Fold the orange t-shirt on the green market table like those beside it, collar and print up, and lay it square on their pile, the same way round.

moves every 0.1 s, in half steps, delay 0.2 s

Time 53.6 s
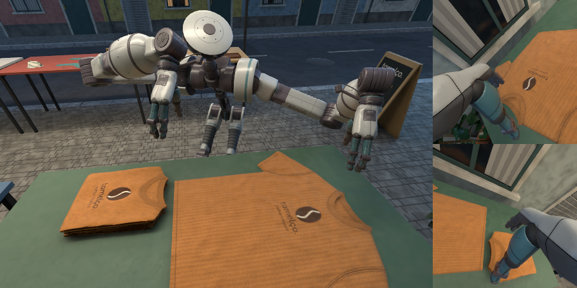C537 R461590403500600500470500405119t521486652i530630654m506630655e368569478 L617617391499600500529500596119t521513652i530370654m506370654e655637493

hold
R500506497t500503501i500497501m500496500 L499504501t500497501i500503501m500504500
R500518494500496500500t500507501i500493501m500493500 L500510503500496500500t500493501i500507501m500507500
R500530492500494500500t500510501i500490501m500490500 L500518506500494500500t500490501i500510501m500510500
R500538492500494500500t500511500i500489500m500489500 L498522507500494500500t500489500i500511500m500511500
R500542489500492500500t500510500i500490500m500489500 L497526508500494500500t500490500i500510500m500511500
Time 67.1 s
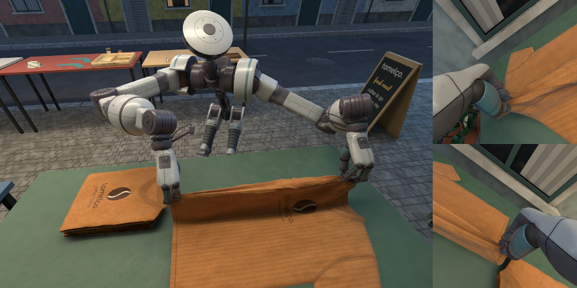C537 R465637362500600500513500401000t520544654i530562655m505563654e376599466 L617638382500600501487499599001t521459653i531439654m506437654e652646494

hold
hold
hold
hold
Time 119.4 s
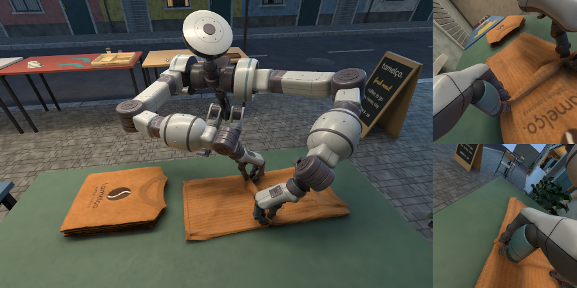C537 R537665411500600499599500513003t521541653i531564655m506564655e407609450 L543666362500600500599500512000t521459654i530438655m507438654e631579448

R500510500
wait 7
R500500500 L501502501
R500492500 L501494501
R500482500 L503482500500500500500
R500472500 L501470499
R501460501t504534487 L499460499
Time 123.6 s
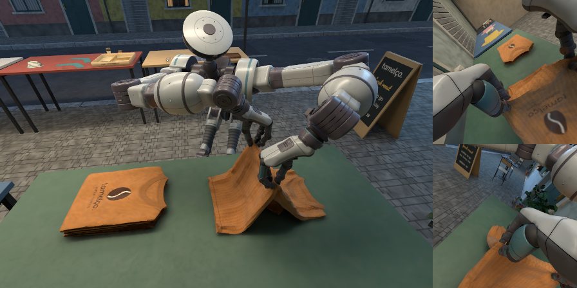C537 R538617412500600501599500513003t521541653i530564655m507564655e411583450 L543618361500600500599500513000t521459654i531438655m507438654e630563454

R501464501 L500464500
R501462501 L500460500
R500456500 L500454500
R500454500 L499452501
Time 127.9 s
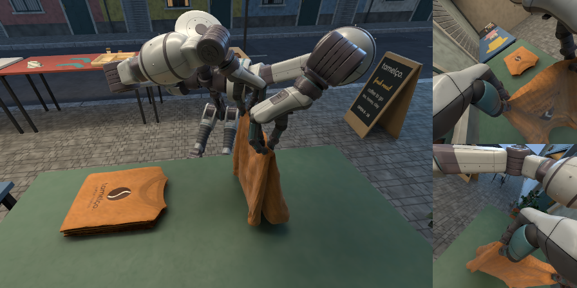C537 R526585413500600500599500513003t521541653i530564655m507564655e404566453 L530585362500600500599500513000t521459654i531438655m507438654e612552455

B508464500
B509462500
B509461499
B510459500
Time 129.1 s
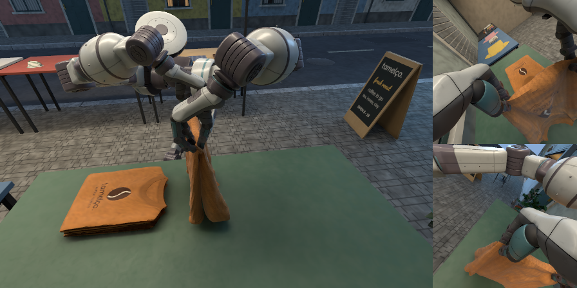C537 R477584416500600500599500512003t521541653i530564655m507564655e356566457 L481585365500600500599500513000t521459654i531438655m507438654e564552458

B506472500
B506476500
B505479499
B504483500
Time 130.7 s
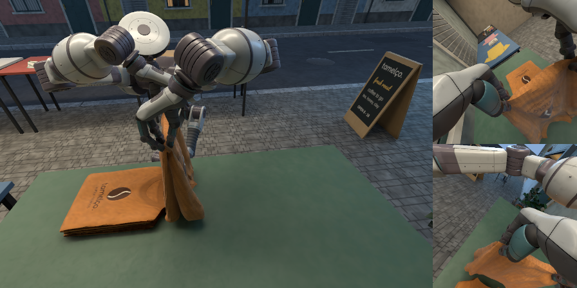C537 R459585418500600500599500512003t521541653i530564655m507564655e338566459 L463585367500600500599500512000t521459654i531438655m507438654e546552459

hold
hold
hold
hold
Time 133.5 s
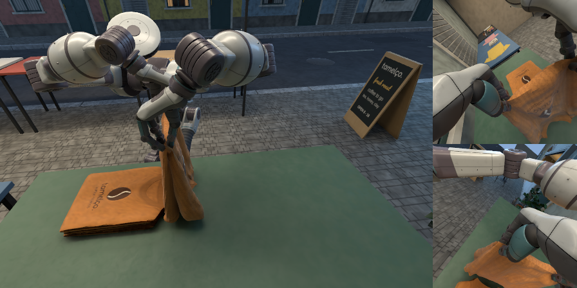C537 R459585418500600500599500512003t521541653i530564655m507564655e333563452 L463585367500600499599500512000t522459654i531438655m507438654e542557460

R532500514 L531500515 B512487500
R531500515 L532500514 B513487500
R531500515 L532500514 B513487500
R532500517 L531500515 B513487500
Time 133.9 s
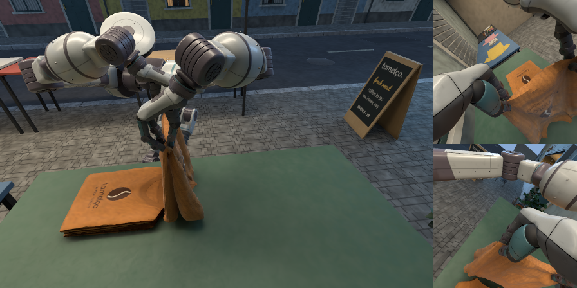C537 R459585418500600500599500512003t521541653i530564655m507564655e331562448 L463585367500600499599501512000t522459654i531438655m507438654e540560460

R533500515 L533500515 B512487500
R533498515 L533498515 B512487500
R532498517 L532498517 B512487500
R531498515 L531500515 B512487500
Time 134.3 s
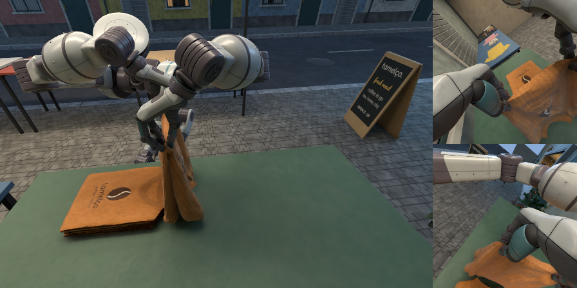C537 R459585418500600500599500512003t521541653i530564655m507564655e330561445 L463585367500600499599500512000t522459654i531438655m507438654e537563461

R528500512 L529500514 B512488500
R529500514 L528500512 B511488500
R529500514 L528500512 B511489500
R526498514 L526500514 B510489500
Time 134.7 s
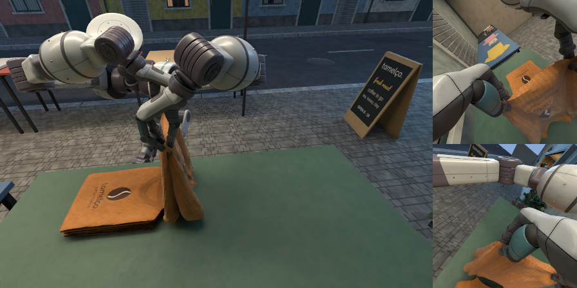C537 R459585417500600500599500512003t521541653i530564655m507564655e328559442 L462585367500600499599500512000t522459654i531438655m507438654e534566461

R524498511 L524498514 B509490500
R522500509 L524500511 B508491500
R521500511 L521498511 B508492500
R519500509 L519500509 B508492500
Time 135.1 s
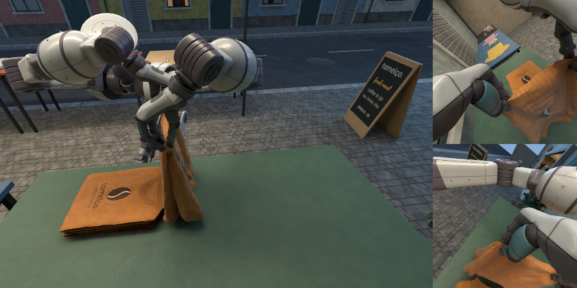C537 R459585418500600500599500512003t521541653i530564655m507564655e327558439 L462585367500600499599500512000t522459654i531438655m507438654e532569461

R517500509 L515500508 B507493500
R514500506 L514498506 B506494500
R512498508 L511498506 B505495500
R511498506 L511498506 B504496500
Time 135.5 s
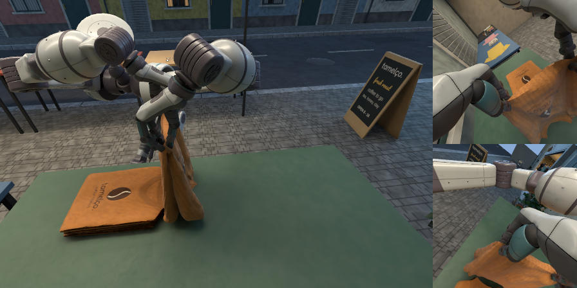C537 R458585417500600500599500512003t521541653i530564655m507564655e326558438 L462585367500600500599500512000t522459654i531438655m507438654e530571460

R507500505 L507500505 B502497500
R504500502 L506500503 B501498500
hold
hold
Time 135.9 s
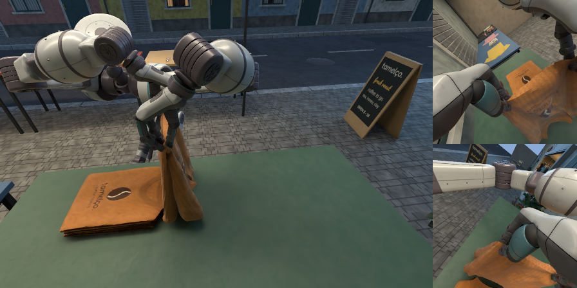C537 R458585417500600500599500512003t521541653i530564655m507564655e326557437 L462585367500600500599500512000t522459654i531438655m507438654e529571461

hold
hold
hold
hold
hold
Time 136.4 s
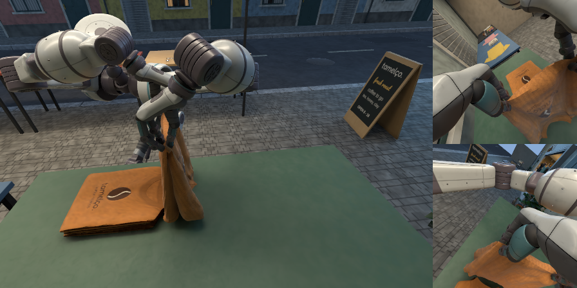C537 R459585418500600500599500512003t521541653i530564655m507564655e326557437 L462585367500600500599500512000t522459654i531438655m507438654e529572461

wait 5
R493500498e493490504 L493500498
R485500498e484484506 L485500498
R478498496e477484508 L476500498
R473498498e476480509 L472498496
R469500496e473474512 L470498495
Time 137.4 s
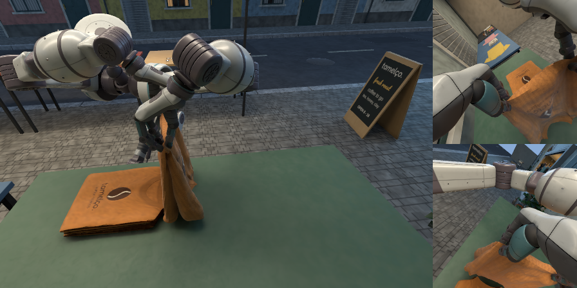C537 R457585417500600500599500512003t521541653i530564655m507564655e323555438 L461585367500600500599500512000t522459654i531438655m507438654e528571460

R468500494e465466518 L468498494
R465500494e467464520 L465500494
R462498494e465464521 L462500494
R458498493e462468521 L459500494
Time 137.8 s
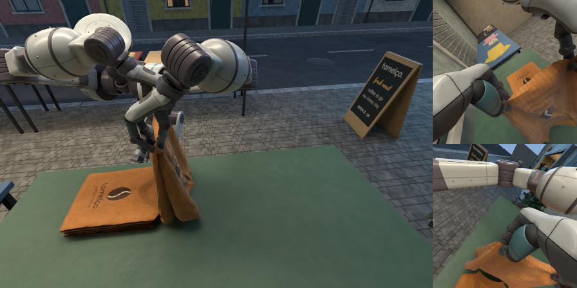C537 R451585416500600500599500513003t521541653i530564655m507564655e317549441 L454585365500600500599500512000t522459654i531438655m507438654e526568458

R454500494e463480515 L456500494
R454500494 L452500492500498500500
R454500494 L452500492
R451502494 L451500494
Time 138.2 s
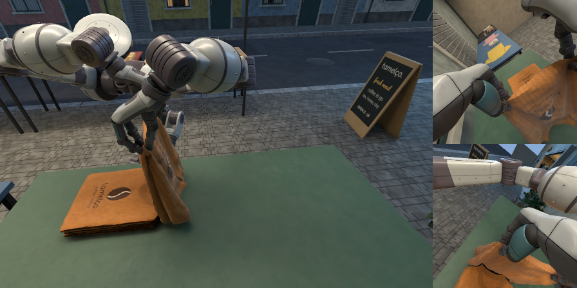C537 R442585415500600500599500512003t521541653i530564655m507564655e309545444 L446585364500600500599500512000t522459654i531438655m507438654e523564455

R449502492 L451500494
R451502494 L449500492
R451504494 L449502492500500500500
R448508494 L449508492
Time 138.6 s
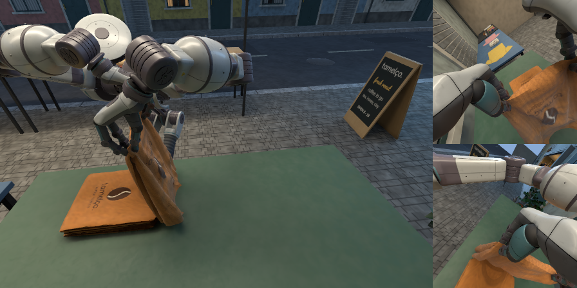C537 R432585413500600500599500512003t521541653i530564655m507564655e300546446 L436585363500600500599500513000t522459654i531438655m507438654e519560452

R449516495501500499500 L451514494500500497500
R451522494 L451522494
R452526495500500497500 L452526495500500497500
R455528495500500497500 L455528495500500497500
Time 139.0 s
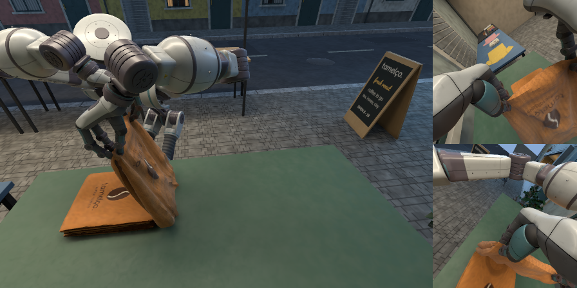C537 R422587412501600500599499512003t521541653i530564655m507564655e290550447 L426587361502600500599498513000t522459654i531438655m507438654e514556448

R458528495 L459528494500500497500
R462528494501500499500 L462526494500500497500
R463526496500500497500e466512510 L463526496
R466526496502500496500e466508513 L468526497499500499500
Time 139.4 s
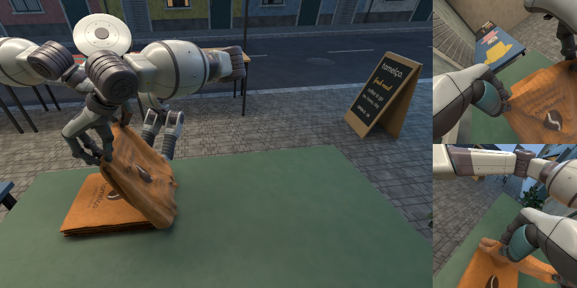C537 R413593411503600500599497512003t521541653i530564655m507564655e282554448 L417593360504600501599496513000t522459654i531438655m507438654e510554444

R469524499e468512510 L470526497499500499500
R473524498e473518506 L473524498500500497500
R475522496 L475524496
R478520496500500497500 L478522496
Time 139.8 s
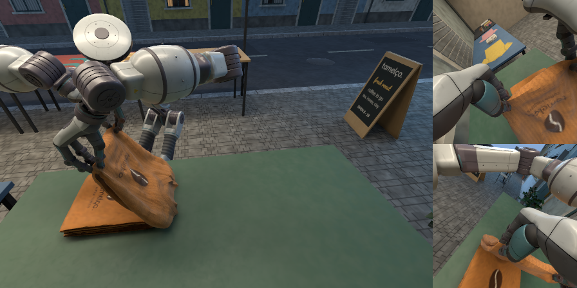C537 R406598410505600501599495512003t521541653i530564655m507564655e275557450 L410598359505600501599495513000t522459654i531438655m507438654e507553441

R482520498 L482518498
R486516499 L486514499499500499500
R489512500 L489512500
R492508500 L493508501
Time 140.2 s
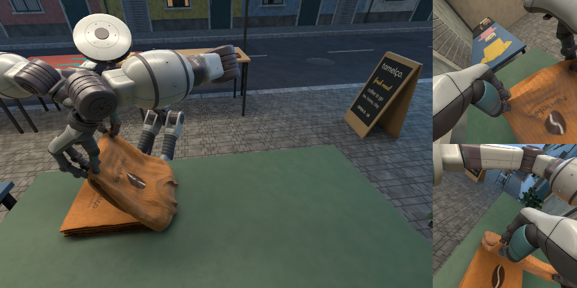C537 R402603409507600501599493512003t521541653i530564655m507564655e271561450 L406603358506600501599494513000t522459654i531438655m507438654e504553439

L497504500
R500500500
hold
hold
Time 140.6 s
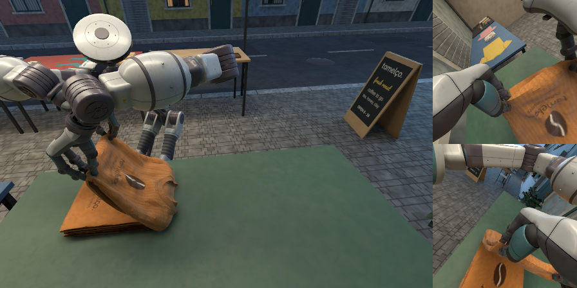C537 R401604409507600501599493512003t521541653i530564655m507564655e270561451 L405604358507600501599493513000t522459654i531438655m507438654e504552439

hold
hold
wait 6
R494504500 L494504500501500499500
R490510501500500497500 L490510501
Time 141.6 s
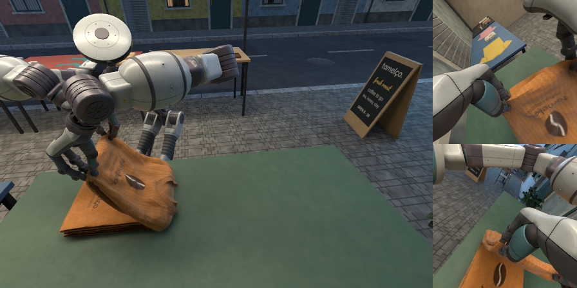C537 R401604409506600501599493512003t521541653i530564655m507564655e270561451 L405604358507600501599493513000t522459654i531438655m507438654e504552439

R484516501500498497500 L486516499500500497500
R482518501500498497500 L483518499
R479518498 L480520499500500497500
R477520499500500497500 L479522501
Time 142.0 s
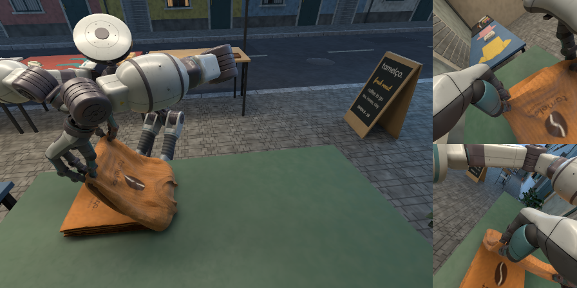C537 R398607409508600501599492513003t521541653i530564655m507564655e267564451 L402607358508600501599492513000t522459654i531438655m507438654e502552437

R475524499 L477524499500498497500
R473528500500498497500 L475528499500498497500
R472530499500498497500 L472530499
R469532499502498496500 L472532499500500497500
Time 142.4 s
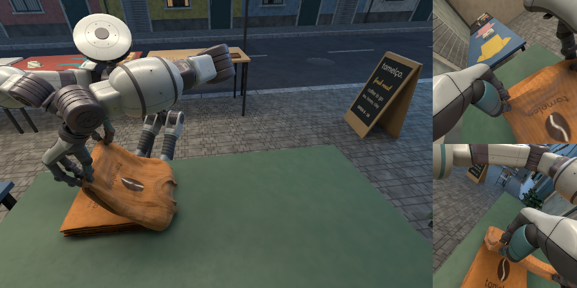C537 R394611409510600501599490514003t521541653i530564655m507564655e263568453 L398612358510599501599490514000t522459654i531438655m507438654e499551435

R469534499502500496500 L470534497500500497500
R466536499502500496500 L469536499500500494500
R468536497500500497500 L468538497
R466538496500500497500 L469538496499500496500
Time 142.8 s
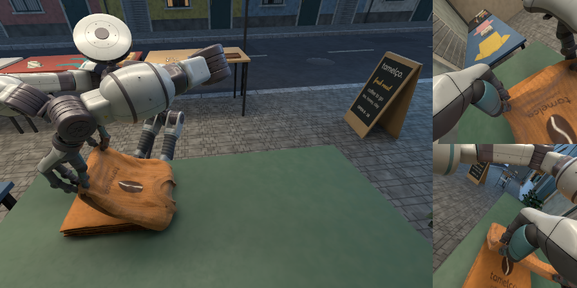C537 R388618409513599502598487515003t521541653i530564655m507564655e257575455 L392619358512599502598487514000t522459654i531438655m507438654e494551431

R469538496499500496500 L469538496502500496500
R468540497500500494500 L469540496502498496500
R468540497 L468538494500500497500
R468540497502500496500 L468540497499500496500
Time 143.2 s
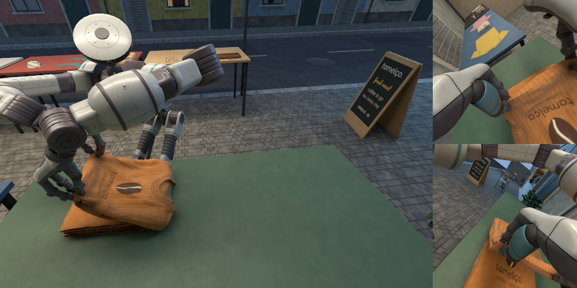C537 R381626408516599502598484515003t521541653i530564655m507564655e251582458 L386626357516599503598484514000t522459654i531438655m507438654e488550427

R469538496 L469538496499500496500
R470540497502500496500 L470538497
R472536496 L472536496500500497500
R473536498500500497500 L475534496
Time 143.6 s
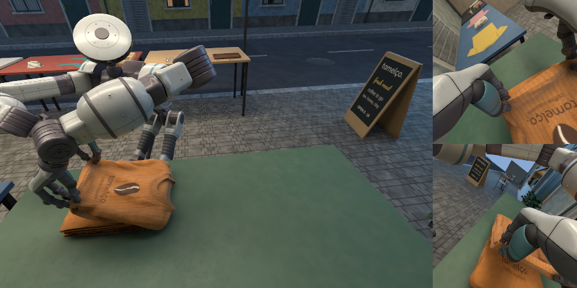C537 R375634407518598502597481515003t521541653i530564655m507564655e246589461 L379635356518598503597482514000t522459654i531438655m507438654e481551423

R475532496500500497500 L475532496500500497500
R473532498500500497500 L476530498500500497500
R476528498 L476526498e478514482
R476524498 L478524496e488526481
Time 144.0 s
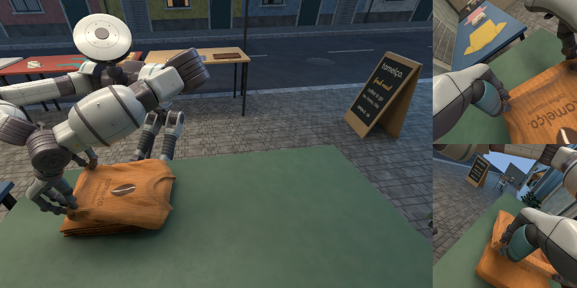C537 R370641406521598503597479515003t521541653i530564655m507564655e242595463 L374641355520598503597479514000t522459654i531438655m507438654e475552419

R482522498 L479522498e491524484
R483518496 L483518496
R485516498 L485514498
R486512499 L489512500
